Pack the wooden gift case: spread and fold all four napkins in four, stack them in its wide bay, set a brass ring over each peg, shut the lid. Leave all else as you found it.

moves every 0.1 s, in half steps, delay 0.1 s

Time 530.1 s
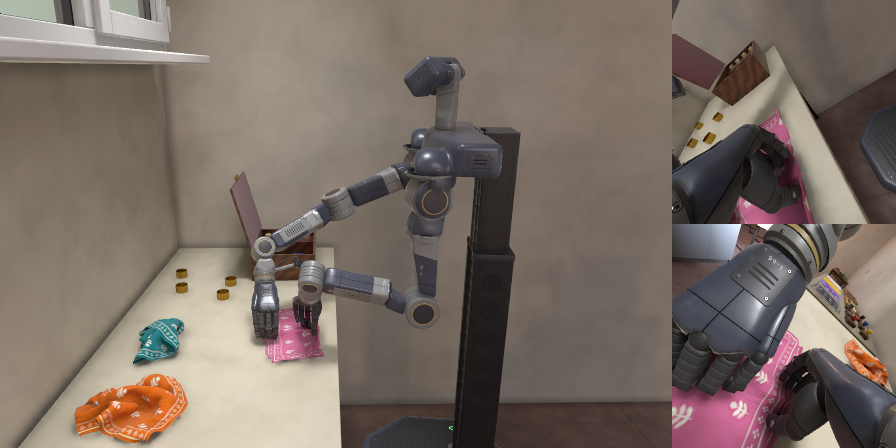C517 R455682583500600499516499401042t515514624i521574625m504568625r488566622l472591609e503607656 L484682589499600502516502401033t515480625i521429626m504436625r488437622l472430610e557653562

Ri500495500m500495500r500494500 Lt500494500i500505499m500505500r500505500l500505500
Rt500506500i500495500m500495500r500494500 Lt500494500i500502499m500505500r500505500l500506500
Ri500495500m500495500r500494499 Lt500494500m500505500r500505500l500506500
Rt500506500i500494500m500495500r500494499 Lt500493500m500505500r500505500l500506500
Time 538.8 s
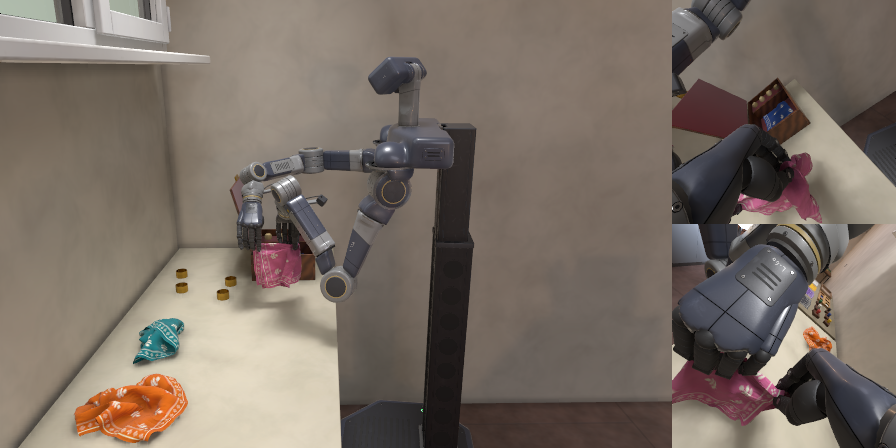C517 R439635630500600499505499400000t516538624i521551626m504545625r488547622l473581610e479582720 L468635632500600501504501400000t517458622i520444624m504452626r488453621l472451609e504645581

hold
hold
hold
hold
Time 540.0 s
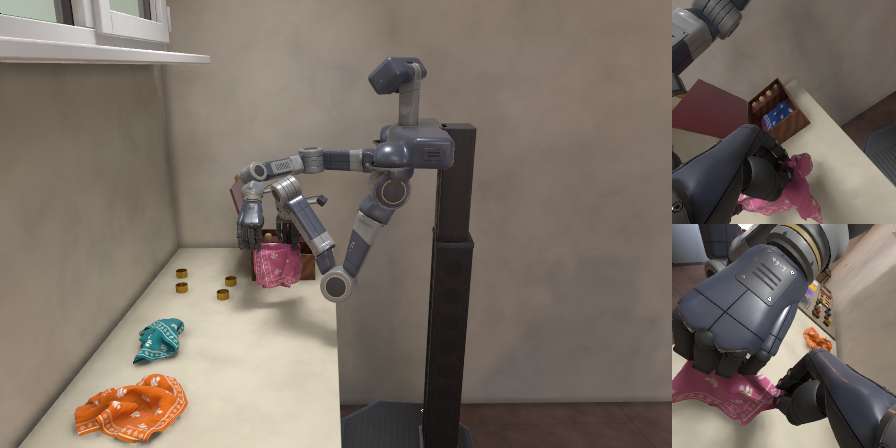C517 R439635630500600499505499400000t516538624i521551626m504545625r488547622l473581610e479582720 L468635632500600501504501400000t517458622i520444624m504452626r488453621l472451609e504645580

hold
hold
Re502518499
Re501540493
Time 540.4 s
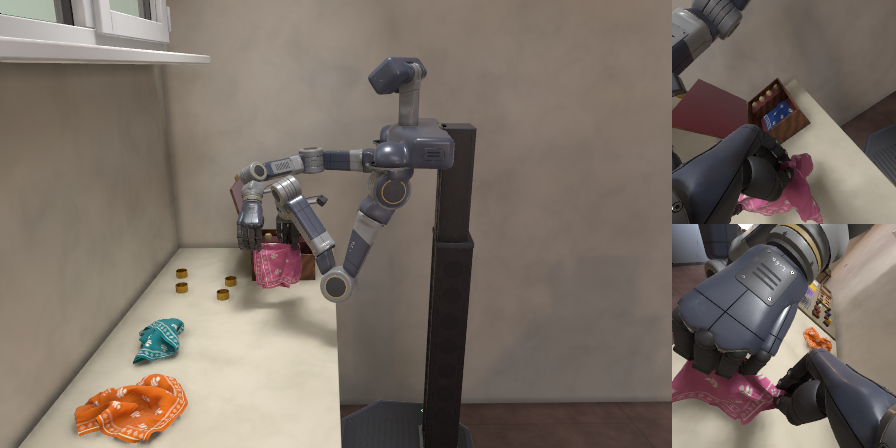C517 R439635630500600499505499400000t516538624i521551626m504545625r488547622l473581610e479584719 L468635632500600501504501400000t517458622i520444624m504452626r488453621l472451609e504645580

Re503556489
Re505562484
Re508564480
Re509562475
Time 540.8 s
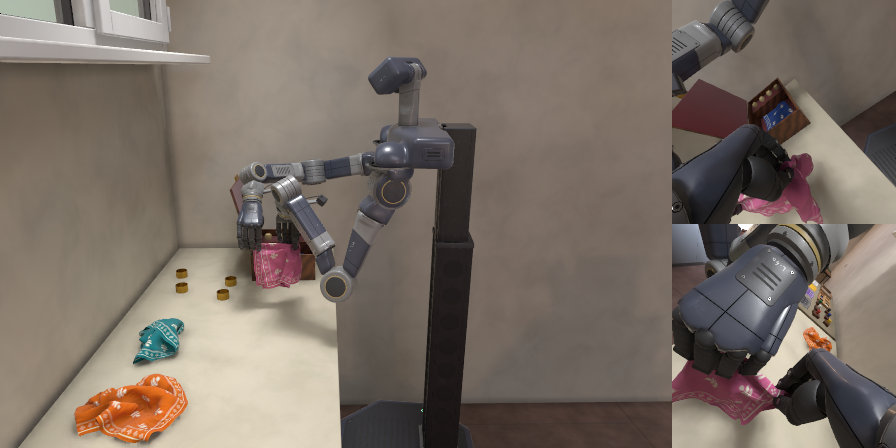C517 R439635630500600499505499400000t516538624i521551626m504545625r488547622l473581610e481597717 L468635632500600501504501400000t517458622i520444624m504452626r488453621l472451609e504645580

Re509558470
Re510554468
Re511552462
Re511546462
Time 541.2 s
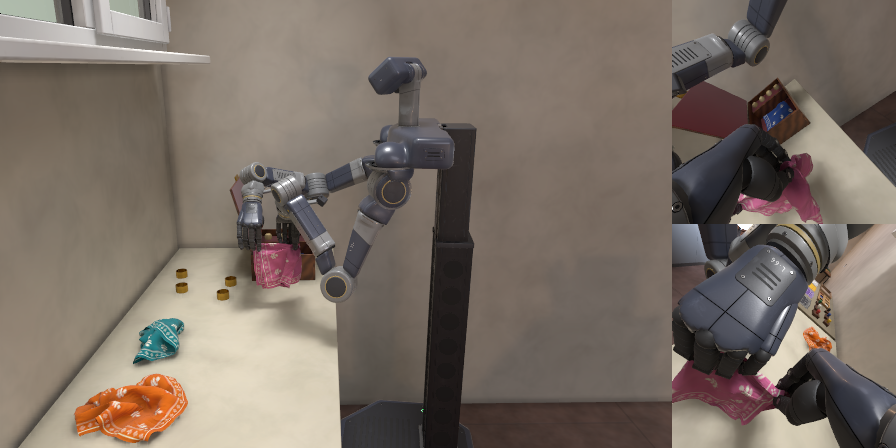C517 R439635630500600499505499400000t516538624i521551626m504545625r488547622l473581610e483609710 L468635632500600501504501400000t517458622i520444624m504452626r488453621l472451609e504644580

hold
hold
hold
hold
hold
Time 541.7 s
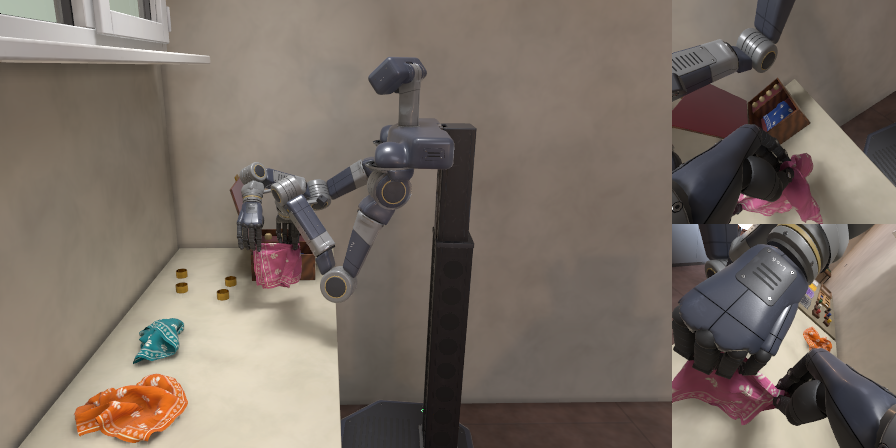C517 R439635630500600499505499400000t516538624i521551626m504545625r488547622l473581610e484612708 L468635632500600501504501400000t517458622i520444624m504452626r488453621l472451609e504645581

hold
R503498501
R505500509 L503500510
R506500520 L506500520e494496497
R506502533500502500500 L508502532500502500500e491492491
R507502544 L508502541e485490490
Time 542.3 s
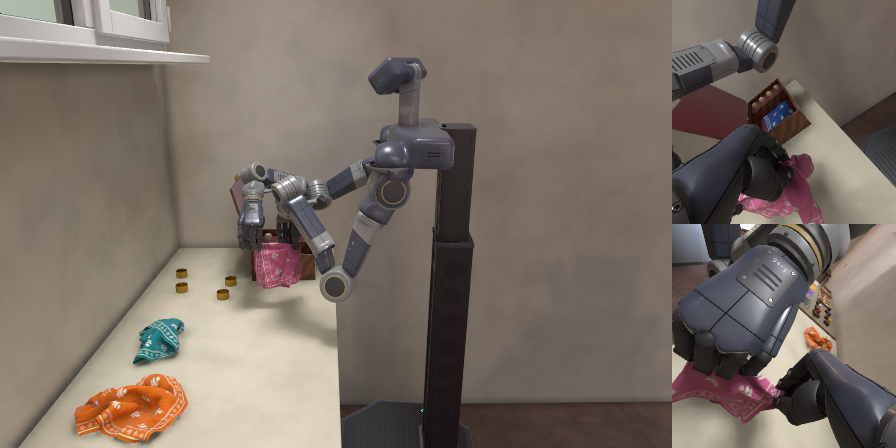C517 R440635633500600499505499400000t516538624i521551626m504545625r488547622l473581610e486613710 L469635635500600501504501400000t517458622i520444624m504452626r488453621l472451609e503644580

R509504552500502500500 L509504552e481490494
R510506556 L509506559501502502500
R507506560500502500500 L508506562
R508504562 L507504560
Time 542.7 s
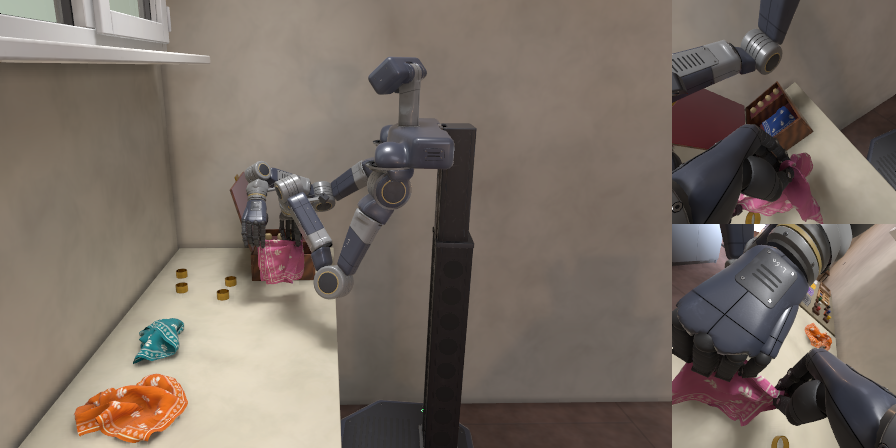C517 R441636644500600499503499400000t516538624i521551626m504545625r488547622l473581610e491617718 L470636646500600501502501400000t517458622i520444624m504452626r488453621l472451609e499642581

R505504561 L505506561
R503506560 L503506560
R502506558 L503506560t503470483
R502506558 L503506560
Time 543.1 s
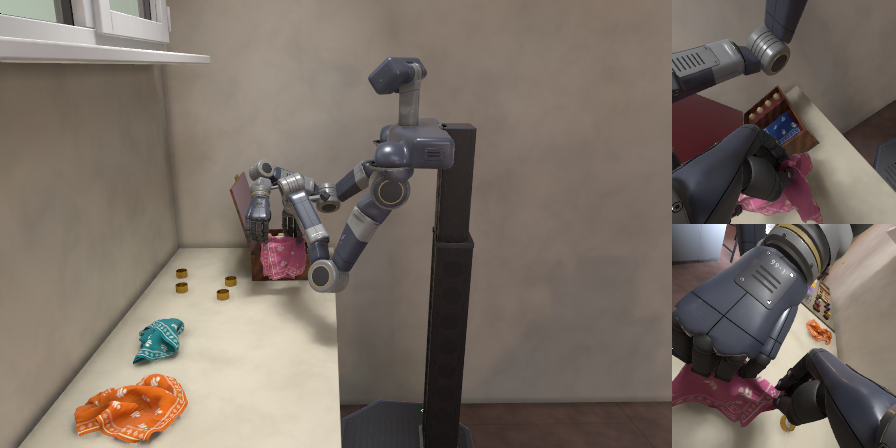C517 R442638659500600499502499400000t516538624i521551626m504545625r488547622l473581610e495619724 L470638661500600501502501400000t517458622i520444624m504452626r488453621l472451609e495640587

R501506561 L502506558
R501506561 L502506558
R500506559 L501506561
R499508557 L501508561
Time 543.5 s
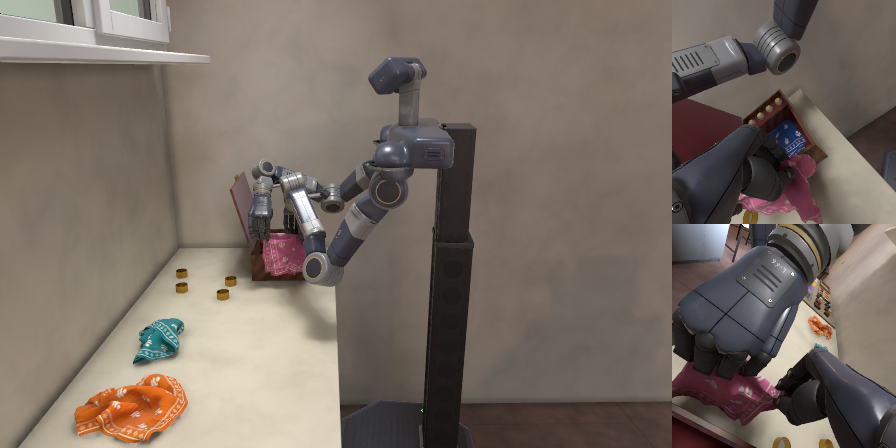C517 R441639671500600499502499400000t516538624i521551626m504545625r488547622l473581610e500621729 L470639673500600501502501400000t517458622i520444624m504452626r488453621l472451609e491637593

R502512558 L502510558
R501514556 L501514556
R501518554 L502518555
R501524552 L501524554
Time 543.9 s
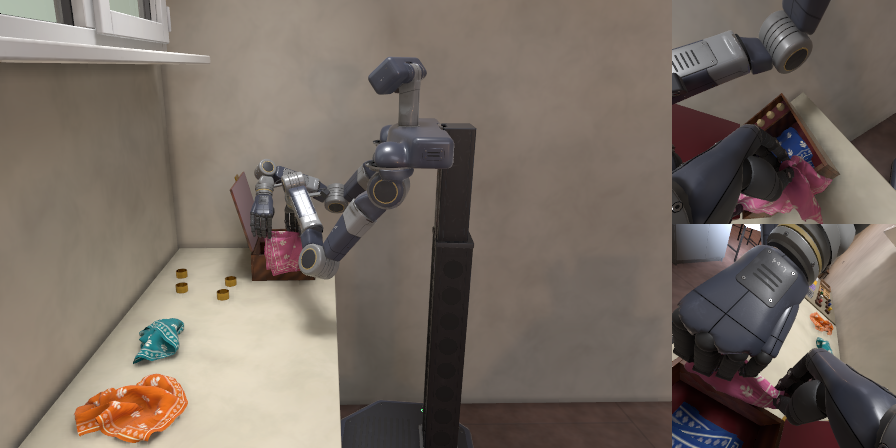C517 R441642684500600499502499400000t516538624i521551626m504545625r488547622l473581610e504622733 L470642686500600501502501400000t517458622i520444624m504452626r488453621l472451609e489634600

R501528552 L501528552
R501530549e513498516 L501530549
R501530549 L501530549
R500528550 L501530549
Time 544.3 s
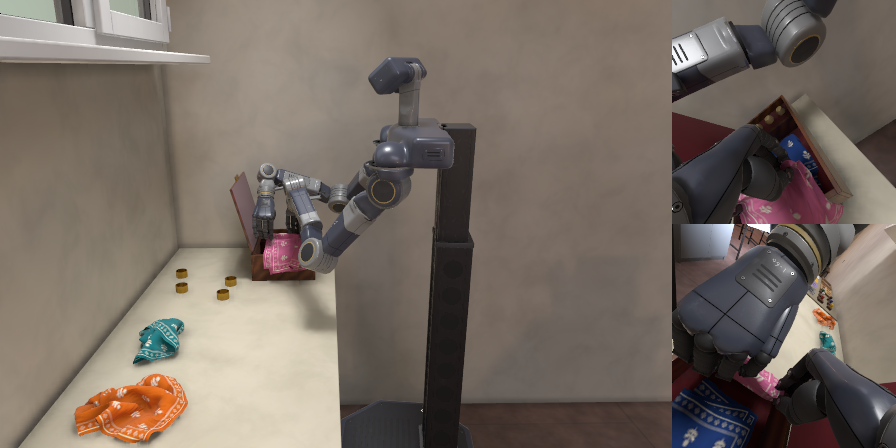C517 R441649695500600499502499400000t516538624i521551626m504545625r488547622l473581610e508622736 L470649697500600500502500400000t517458622i520444624m504452626r488453621l472451609e489632606

R501530549 L502530551
R501530549 L501530549
R501532549 L501532549
R500532547 L500534547
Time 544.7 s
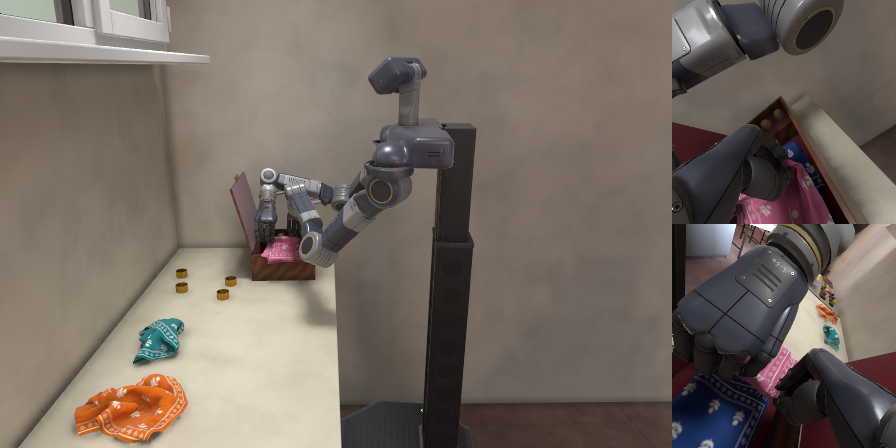C517 R441656707500600499502499400000t516538624i521551626m504545625r488547622l473581610e510623737 L469656709500600501502501400000t517458622i520444624m504452626r488453621l472451609e489629613

R501534545 L501536545
R500536543 L500536543
R500538534 L501536536
R501534527 L501534527
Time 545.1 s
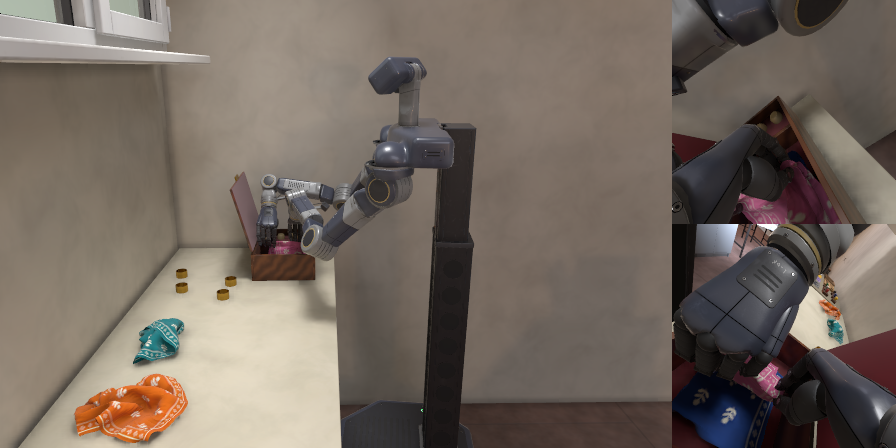C517 R440664717500600499502499400000t516538624i521551626m504545625r488547622l473581610e511623738 L469664719500600500502500400000t517458622i520444624m504452626r488453621l472451609e490626620

R502526517 L502528517
R503518510 L503520510
R502508504
hold
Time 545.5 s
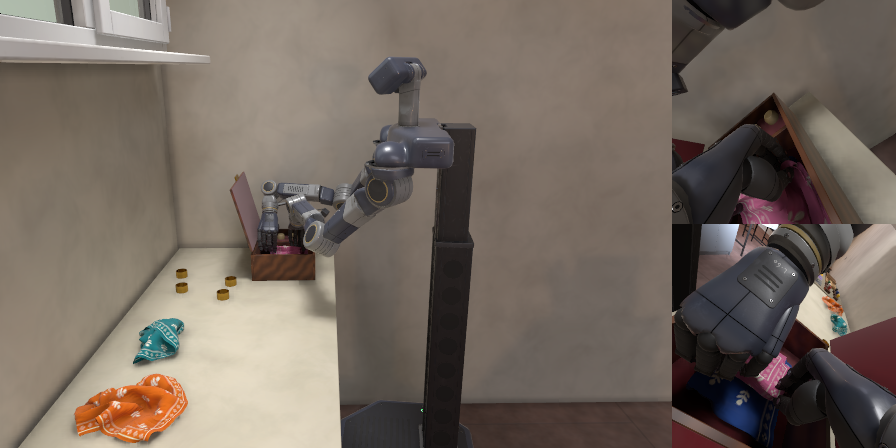C517 R440670721500600499502499400000t516538624i521551626m504545625r488547622l473581610e511623738 L469670722500600501502501400000t517458622i520444624m504452626r488453621l472451609e491626622

R501498497 L504498498
hold
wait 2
R500498496
R500496496
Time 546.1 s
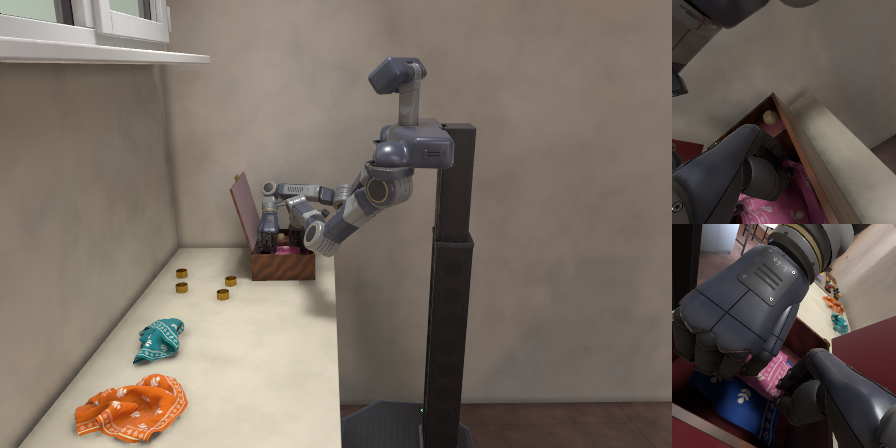C517 R440670721500600499502499400000t516538624i521551626m504545625r488547622l473581610e511623738 L469670723500600501502501400000t517458622i520444624m504452626r488453621l472451609e491626622

R500496496 L503498496
hold
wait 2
Rt504533483i497479490m501493495r499501500l500498500 Lt502473486i500514494m501510494r500499500l500499500
Rt501517492i499495497m500504498r499508500l500494500 Lt500488495i500505498m501499497r499492501l498494501
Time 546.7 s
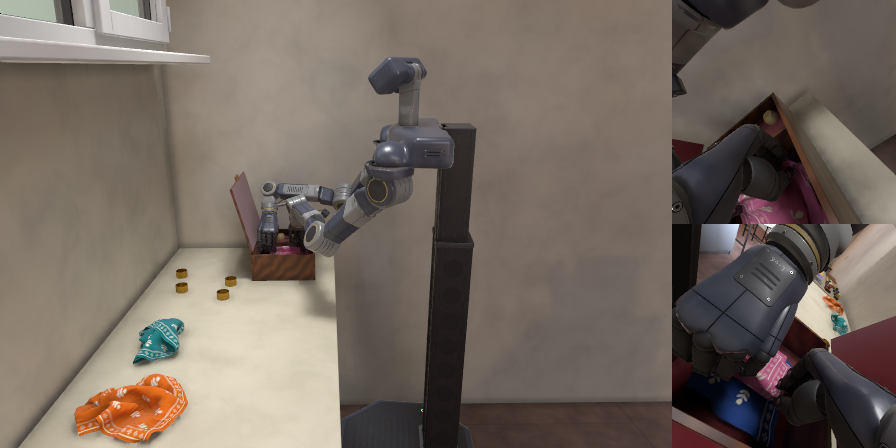C517 R440670721500600499502499400000t516538624i521551626m504545625r488547622l473581610e511623738 L469670722500600501502501400000t517458622i520444624m504452626r488453621l472451609e491626622

Rt499498500i499509500m500515501r500515500l500489500 Lt498507501i501495501m499488500r500488500l499487501
Rt499489501i499514500m500520503r500516500l500490500 Lt496514503i501492502m497485500r500483501l500485500
Rt499485502i499514499m501517501r501508499l500493500 Lt496517503i501491501m498485500r501489500
Ri500509499m501510500r500506500 Lt498511502i500494501m499492500r500493500l501493499
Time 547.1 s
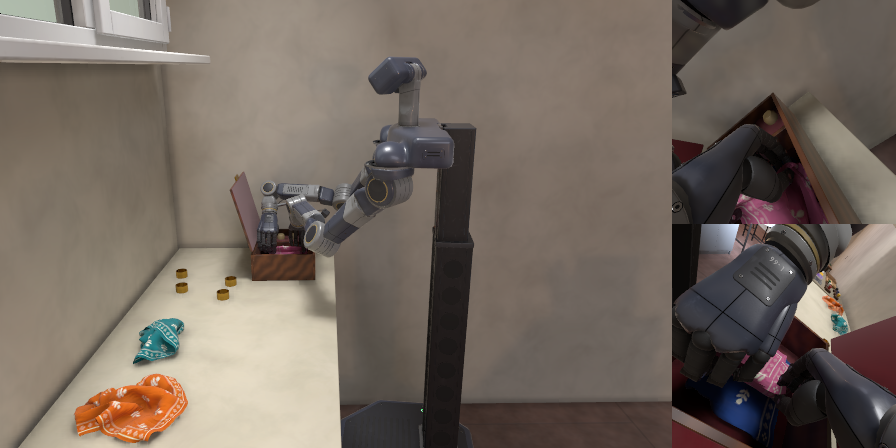C517 R440670721500600499502499400011t515534624i521561626m503561626r487562622l472570610e511623738 L469670723500600501502501400012t516465623i521438625m504439626r487438622l471437610e491626622

Rt500496501i500503500m501503500 Lt500504501i500498500m500498500l501496500
Ri500499500
Rt500502500 Lt500499500i500501500
hold
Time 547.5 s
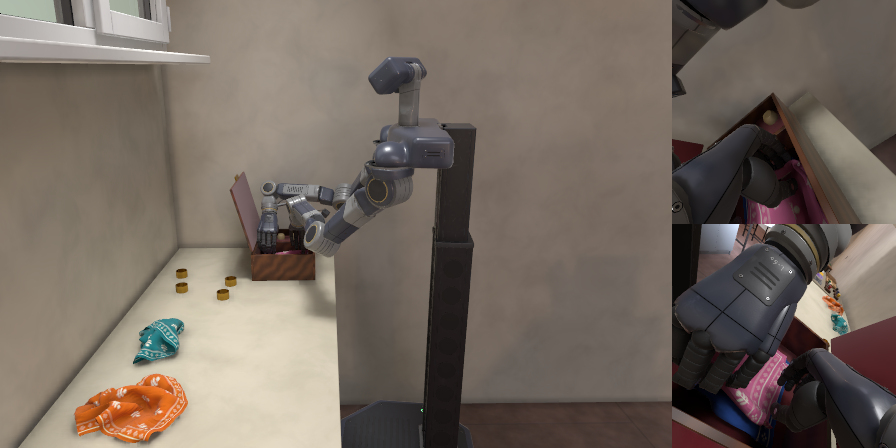C517 R440670721500600499502499400022t515528624i521565625m504566626r487566622l472568610e511623738 L469670722500600501502501400022t515472624i521435625m504435626r487434622l472432609e491626622

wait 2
R504492498 L501492497
R504482498 L501484497
R503472496 L501472497
R501466497e495484512 L504464498
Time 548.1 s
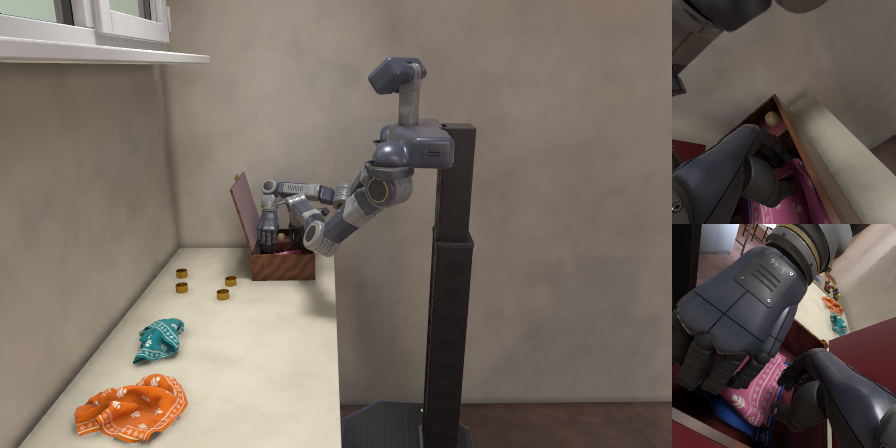C517 R440667721500600499502499400022t515528624i521565625m504566626r487566622l472568610e511622738 L469667722500600501502501400022t515472624i521435625m504435626r487434622l472432609e491626622

R502458499 L504458498
R502452499 L501454497
R503450496 L500452496
R503452496 L500452496
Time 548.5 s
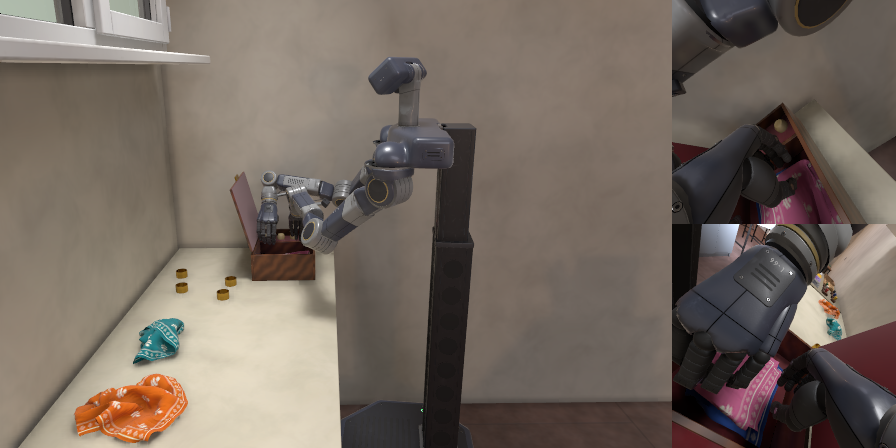C517 R440657721499600499502499400022t515528624i521565625m504566626r487566622l472568610e510619741 L469657722500600501502501400022t515472624i521435625m504435626r487434622l472432609e489623623

R503456496 L500456496
R502462495 L501462497
R503472496 L501470497
R503480496 L503480496
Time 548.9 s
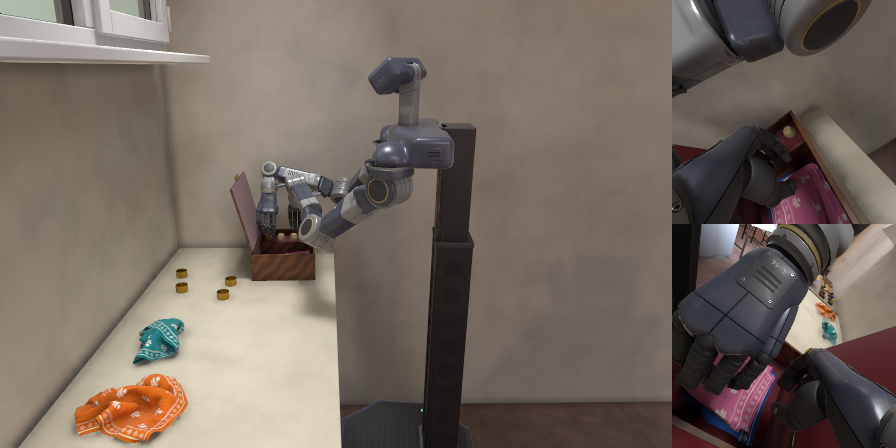C517 R440649720500600499502499400022t515528624i521565625m504566626r487566622l472568610e509617742 L469649722500600501502501400022t515472624i521435625m504435626r487434622l472432609e487621624

R501488497 L501488497
L501494497
hold
hold
B500502500
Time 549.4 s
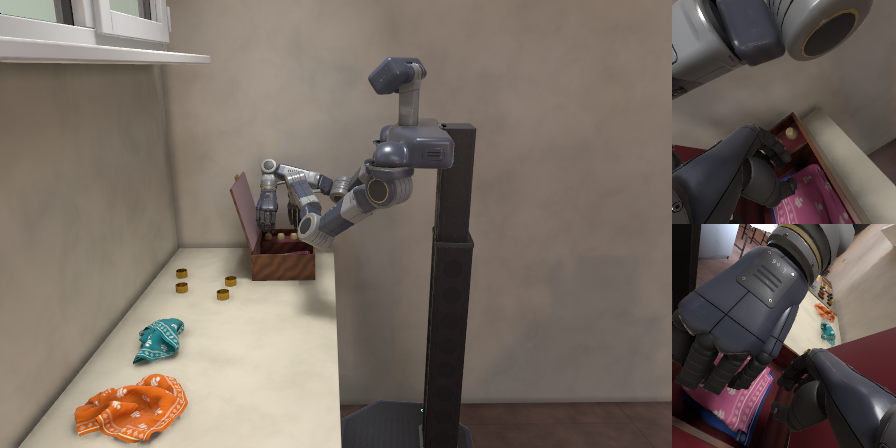C517 R440648720500600499502499400022t515528624i521565625m504566626r487566622l472568610e509616742 L469648722500600501502501400022t515472624i521435625m504435626r487434622l472432609e487620624

B499510500
B498521500
B497532500
B496542500
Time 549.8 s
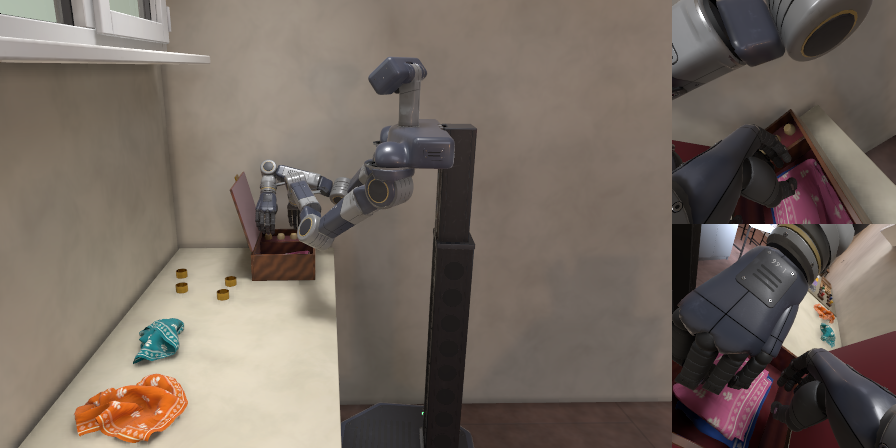C517 R440648710500600499502499400022t515528624i521565625m504566626r487566622l472568610e508616734 L469648712500600501502501400022t515472624i521435625m504435626r487434622l472432609e487620616

B495550501
B495557501
B494561500
B494564500
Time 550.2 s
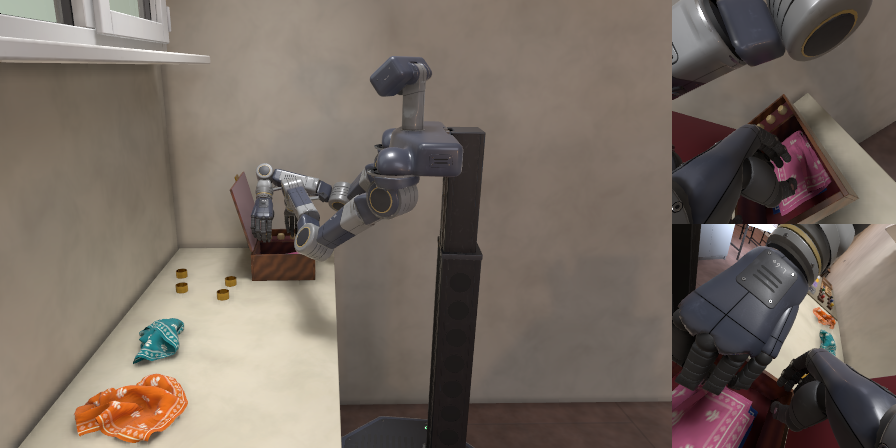C517 R439648688500600499502499400022t515528624i521565625m504566626r487566622l472568610e508616709 L468648689500600501503501400022t515472624i521435625m504435626r487434622l472432609e486620591

R504498498 B494565501
R504498498 B494565501
B494563500
B494558500
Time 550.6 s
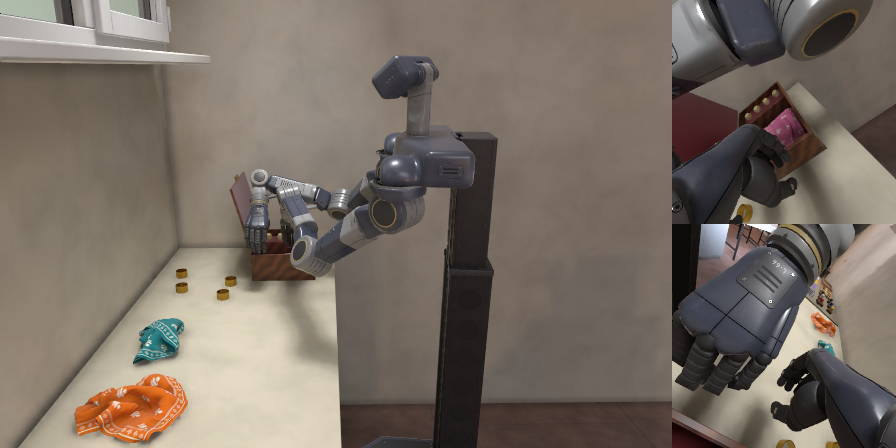C517 R439648655500600499503499400022t515528624i521565625m504566626r487566622l472568610e507616681 L467648657500600501503501400022t515472624i521435625m504435626r487434622l472432609e486620563

B495552501
B496544501
B497535500
B497525500
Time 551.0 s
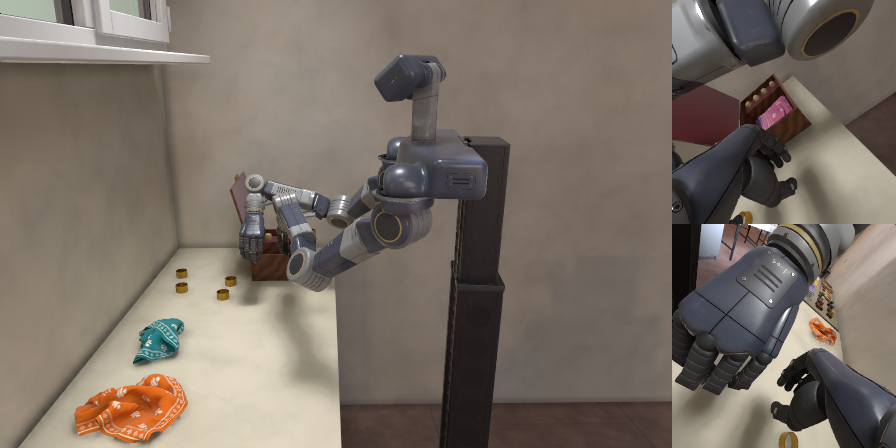C517 R438648638500600499503499400022t515528624i521565625m504566626r487566622l472568610e507616661 L467648640500600501503501400022t515472624i521435625m504435626r487434622l472432609e485620543

B498514500
B502505502
B511501510
B524501521
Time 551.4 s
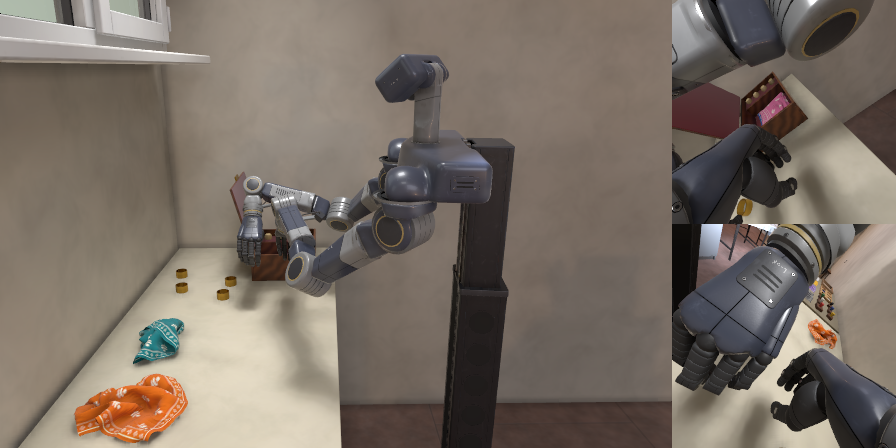C517 R436647634499600499504499400022t515528624i521565625m504566626r487566622l472568610e504616657 L465648636499600501504501400022t515472624i521435625m504435626r487434622l472432609e484620538

B534503531
B539504535
B536504532
B526503523
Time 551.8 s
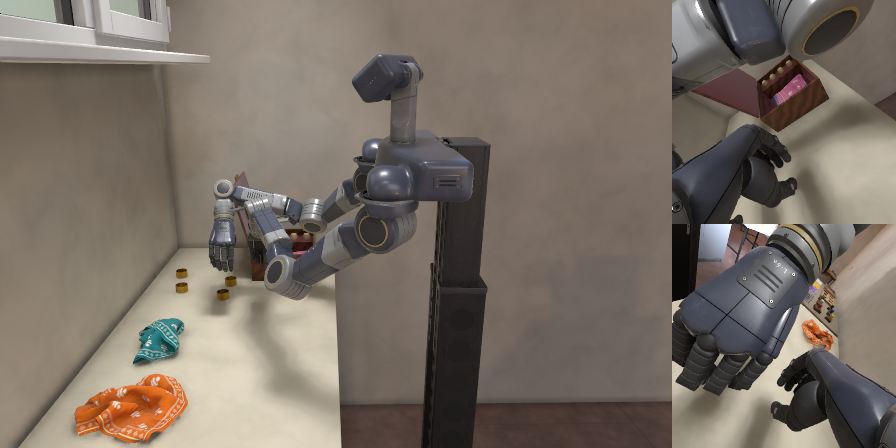C517 R411649621500600499514499401022t515528624i521565625m504566626r487566622l472568610e478616650 L439648626500600501514501401022t515472624i521435625m504435626r487434622l472432609e470620531

B512501511
L520494503
hold
hold
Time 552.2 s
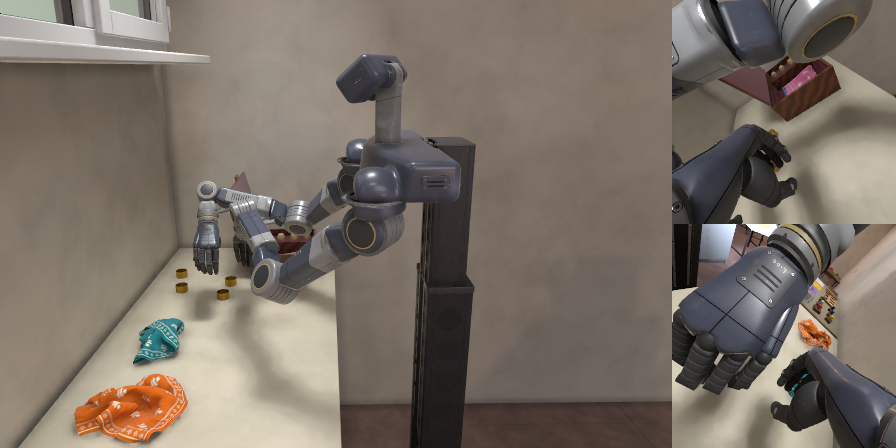C517 R409647619499600499515499401022t515528624i521565625m504566626r487566622l472568610e474617650 L438648625499600501515501401022t515472624i521435625m504435626r487434622l472432609e468620530

hold
hold
hold
R504496500500500500500
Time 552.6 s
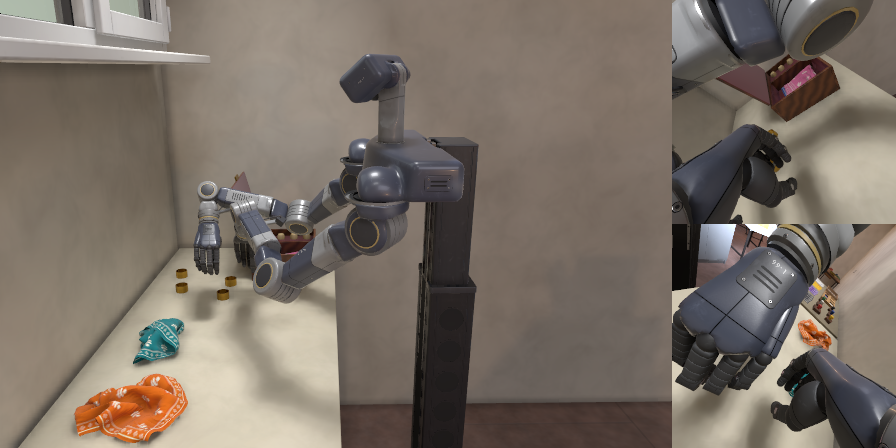C517 R408648618500600499516499401022t515528624i521565625m504566626r487566622l472568610e473616649 L436648624500600501516501401022t515472624i521435625m504435626r487434622l472432609e467620529

hold
hold
R499498494t500497500i500502500m500502499r500503500l500502500 L500496484502496499500t500502500i500498500m500498500r500497500l500498500
R492498489498502501500t500489500i500511500m500510499r500511500l500510500 L498492467503490496500t500507500i500493500m500493500r500493500l500493500
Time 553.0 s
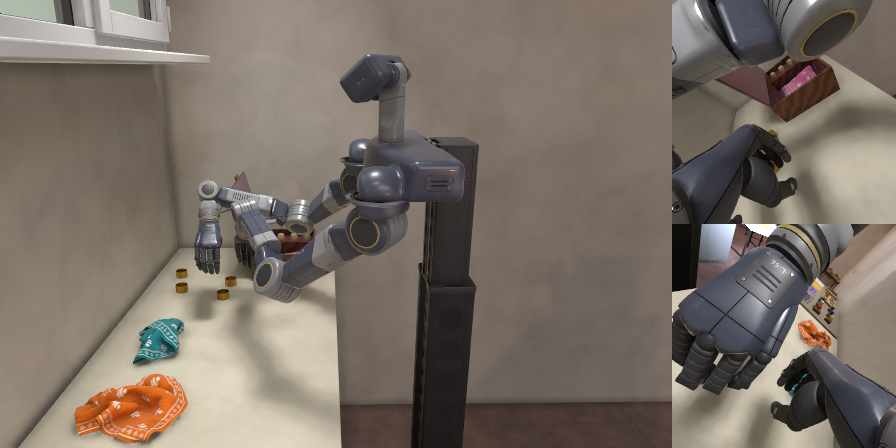C517 R408648619500600499515499401023t515528624i521566625m504566626r487566622l472569610e473616649 L437648623500600501517501401023t515472624i521434625m504434626r487434622l472432609e468621528

R488494482497506504500t500481500i500519500m500519500r500515500l500519500 L499488446503482496500
R485494476496508505500t500481500i500519500m500518500r500519500 L497484431504476495500
R480494472496508505500m500512500l501509499 L496482416505472493500
R477494469496508505500l501504499 L493480406507470492500
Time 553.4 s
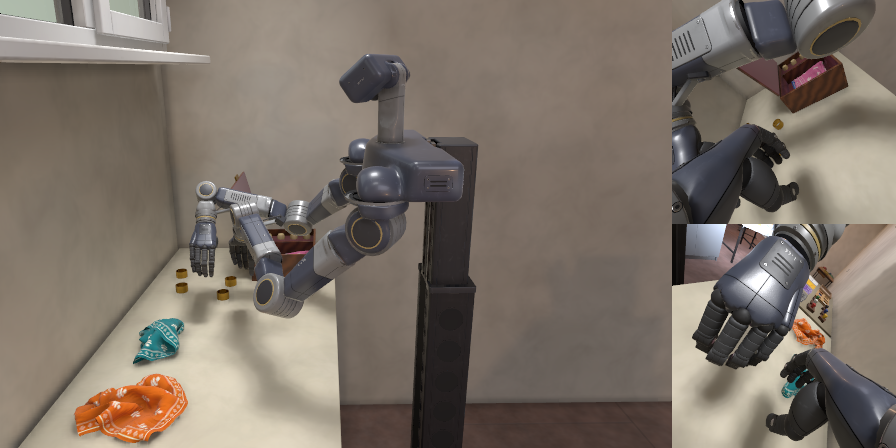C517 R404647614497600496511496401062t515508625i521586625m504585625r487586622l472587610e472617647 L436645609503600505533504406036t515478624i521428625m504428626r487428622l472425609e470629518

R476496468494510506500l500503499 L489480404507468492500
R476498468494512506500 L489482404507468492500
R476498468494512506500 L489482404510468493500
R475498466494510506500 L488484405510466493500
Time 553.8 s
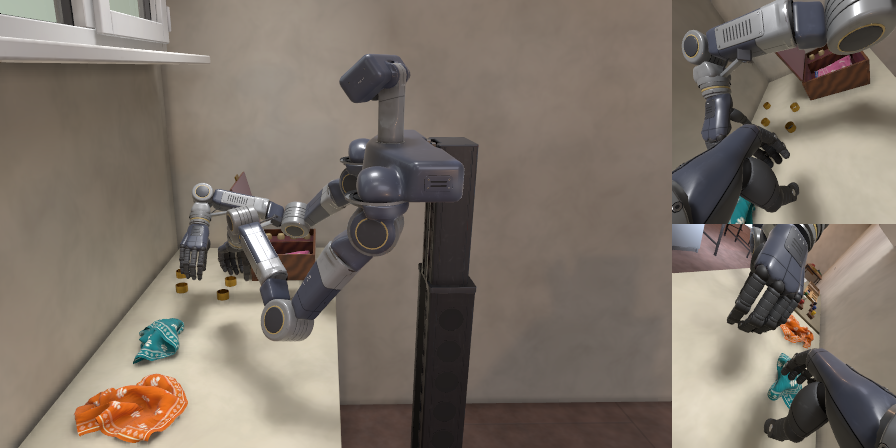C517 R398647607493599492502492400066t515506624i521587625m504587625r487588622l472590609e470617644 L433641589507599514555508417036t515479624i521428625m504428626r487427622l472425609e477637506

R474500464494510506500 L486486406510466493500
R474500464494512506500 L485486408511468494500
R474502464494512506500 L483488409511468494500
R474506464497512506500 L480490408512468493500
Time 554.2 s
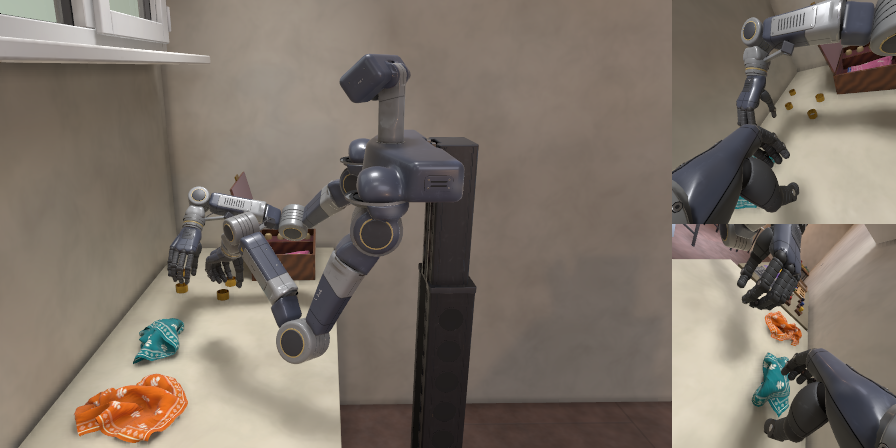C517 R392647599489599488495487401066t515506624i521587625m504587625r487588622l472590609e468619641 L430638569506597524575511434036t515479624i521428625m504428626r487427622l472425609e486643499

R475510461497512506500 L477490410513468495500
R474512460495514507500 L475490411514470497500
R474514460494514506500 L476490413514470497500
R472516461494514506500e496506484 L475490416514470497500
